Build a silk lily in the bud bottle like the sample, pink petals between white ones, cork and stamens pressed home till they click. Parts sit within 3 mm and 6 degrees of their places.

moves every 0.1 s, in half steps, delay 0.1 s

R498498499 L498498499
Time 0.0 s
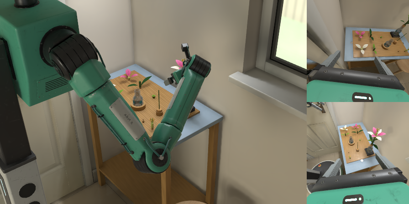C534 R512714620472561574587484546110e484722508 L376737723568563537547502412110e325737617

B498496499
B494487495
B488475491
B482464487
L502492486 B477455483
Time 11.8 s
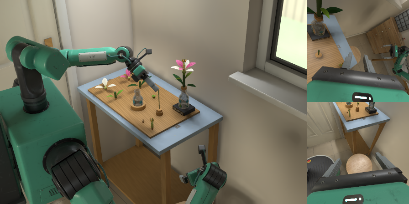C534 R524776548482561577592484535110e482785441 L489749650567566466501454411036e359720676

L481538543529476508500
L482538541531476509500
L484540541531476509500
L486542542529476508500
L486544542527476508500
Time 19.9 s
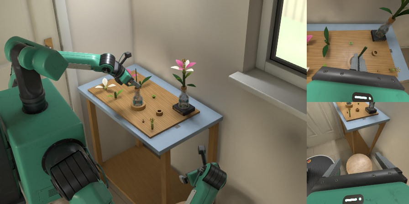C534 R524776548482561577592484534110e483784441 L466768692562574527541499409003e341715674

hold
L499524498
L499516498
L499506498
L499498498
L497494497
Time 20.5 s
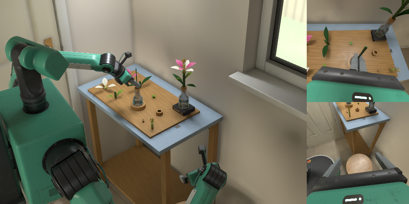C534 R525777549482561577592484534110e483785441 L466768692561575526540499409003e341715674

L497492497
hold
L499492496
hold
hold
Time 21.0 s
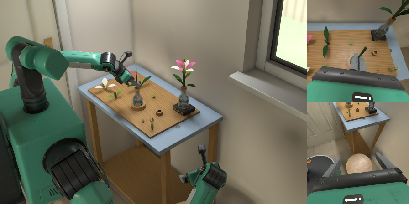C534 R524776549482561577592484535110e483785441 L466767692560575526540499409003e341715674

hold
L499500498
L499502498
hold
L499500498500500500523
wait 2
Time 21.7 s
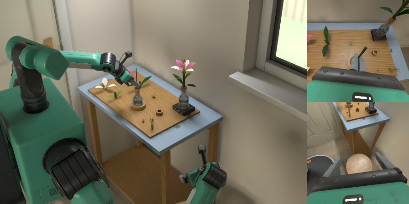C534 R524776549482561577592484535110e483785441 L466768692560575526540499409019e341715674

hold
hold
hold
L488484492
L474468488500500500504
L461456491500496500500
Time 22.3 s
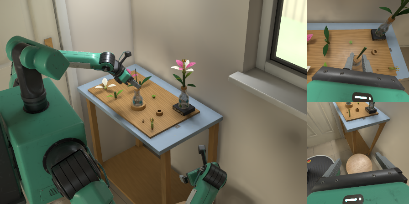C534 R525777549482561577592484535110e483785441 L464765691560576526540499409030e338713673

L452454499500492500500
L450470521500486500500
L455492547500482500500
L468514574499476502500
L486530592499470502500
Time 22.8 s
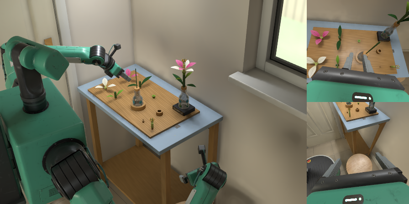C534 R524776548482561577592484534110e483785441 L452760700555576534554499416030e330709670

L508540596500466500500
L521544593500466500500e561526520
L532544584500470500500e574532519
L537540573502474501500e577538516
L534540554502478501500e569534512
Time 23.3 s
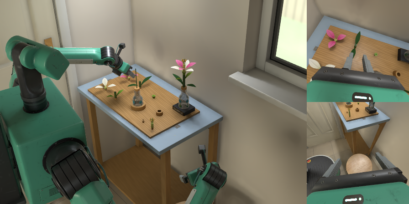C534 R525776549482561577592484535110e482784441 L458772725543577547575498434030e345716675

L530532540502484501500e558526508
L522524525502492501500
L513518512502496501500
L505508504
hold
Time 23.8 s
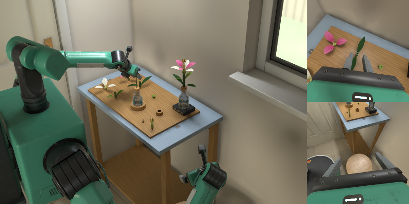C534 R524776549482561577592484535110e483785441 L463779732539577551580499441030e354721676

hold
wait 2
L503512503501500498500
L507524510
L510532515
L512534516
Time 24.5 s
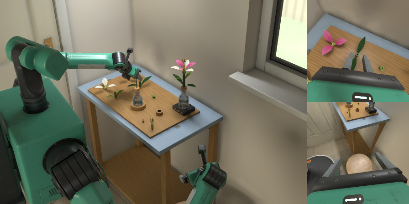C534 R524777549482561577592484534110e483785441 L465784734539576551580499440030e357723676

L511528513501500498500
L506518508
L501506502
hold
hold
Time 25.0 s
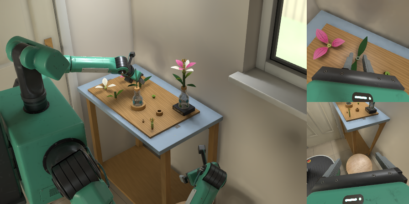C534 R524776549482561577592484535110e483785441 L467789737540576551580498440030e360726675

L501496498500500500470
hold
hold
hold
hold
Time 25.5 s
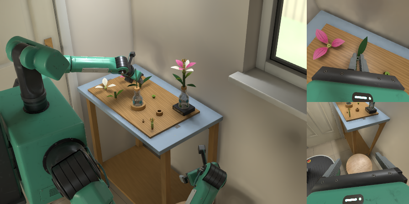C534 R524777549482561577592484535110e483785441 L467789737540576551580498440010e360726675

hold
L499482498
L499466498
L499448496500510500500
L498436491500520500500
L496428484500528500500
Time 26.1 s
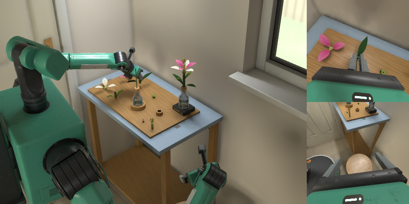C534 R524777549482561577592484535110e483785441 L467779736543576549576498435011e357722676

L497428474500534500500
L496432470500538500500
L495438467500540500500
L495444465500540500500
L494448463500540500500
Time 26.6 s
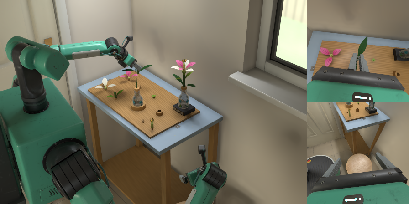C534 R524776549482561577592484535110e483785441 L465761728558576529546499411010e348715675

L493450460501540498500
L491454458500538500500
L489456457500538500500
L492456456500540500500
L490458454502540501500
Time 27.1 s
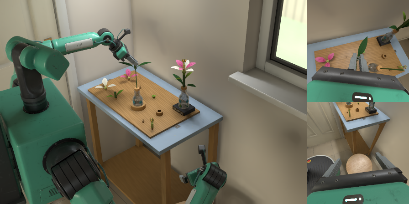C534 R524776549482561577592484535110e483785441 L463750718565575509514499401010e343712674

L490460454502540501500e498486501
L489462451500540500500
L488462449500538500500
L486464446500538500500
L487464444500538500500
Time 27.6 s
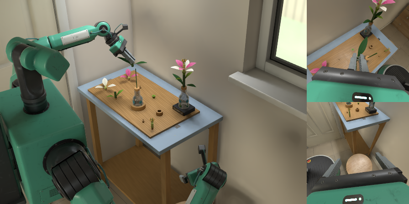C534 R524776549482561577592484535110e483785441 L460740705564576486477501403010e341710674

L487468444500538500500
L487472444500534500500
L488476447500530500500
L487480451500526500500
L489486457500520500500
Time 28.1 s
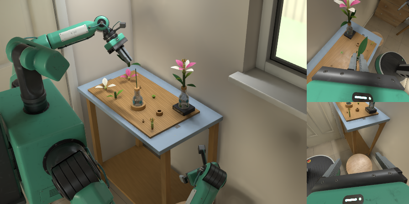C534 R524776549482561577592484535110e483785441 L457733691557576468449501414010e341709674

L490490462500516500500
L492494471500512500500
L493496479500508500500
L498496487
hold
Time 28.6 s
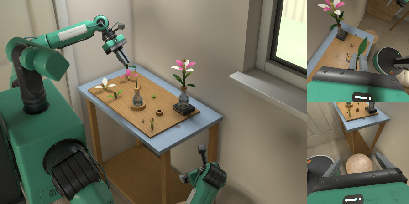C534 R524776549482561577592484535110e483785441 L455732684553576462441501419010e340709674

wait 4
L499498498
hold
hold
L513498506499500502500
L526498512
L535500516499500502500
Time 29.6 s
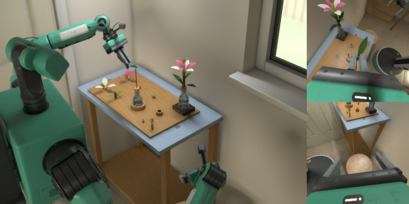C534 R524777549482561577592484534110e483785441 L459732686552576462441500419010e344710675

L537500517499498502500
L530500513
L519500507
L507502504
L502506501
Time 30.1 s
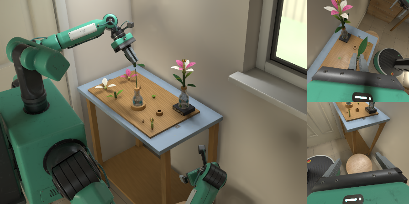C534 R524776549482561577592484535110e483785441 L465733690552576462442499419010e352711677

L501508498
L501508496
L499508496
L499508498
L499504498
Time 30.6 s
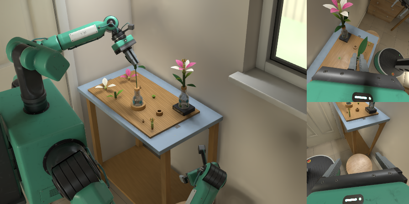C534 R524777549482561577592484535110e483785441 L465736690552576462442499419010e352712676

L499500498
hold
hold
L499516498
L499536498
L499554498
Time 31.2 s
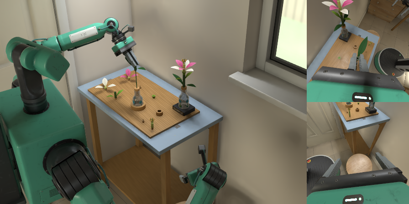C534 R524776549482561577592484535110e483785441 L465742690552576462442499419010e351713676

L499564498
L499566498
L499558498
L499548498
L499540498
